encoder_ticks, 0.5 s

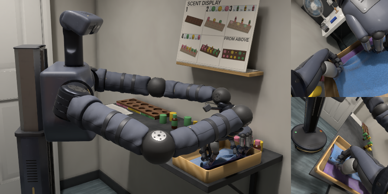R joints 71 39 -62 72 109 -101 -87, 539 -211 849, 0 0 -100, -53 85 0, 1, tips 16 42 123, 22 59 126, 5 58 125, -13 54 122, -27 56 110. L joints 84 -5 -80 41 87 -56 -15, 669 -130 849, 0 0 -100, -53 85 0, 2, tips 15 -42 123, 21 -58 126, 4 -59 125, -13 -54 122, -28 -56 109. Torso joints 571. Base. Camera 221 -1248 1342, 8 97 -24, 100 -8 1
2861,2488,1344,2864,3286,901,1055,1,16,42,123,22,59,126,5,58,125,-13,54,122,-27,56,110,2999,1987,1135,2515,3035,1411,1879,2,15,-42,123,21,-58,126,4,-59,125,-13,-54,122,-28,-56,109,571,0,0,2048

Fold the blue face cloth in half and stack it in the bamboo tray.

2863,2488,1344,2863,3286,899,1056,16,15,31,124,21,63,125,4,63,125,-13,63,122,-27,65,110,3000,1984,1137,2510,3036,1410,1876,16,15,-30,124,21,-63,125,4,-62,125,-13,-63,122,-28,-65,109,571,0,0,2048
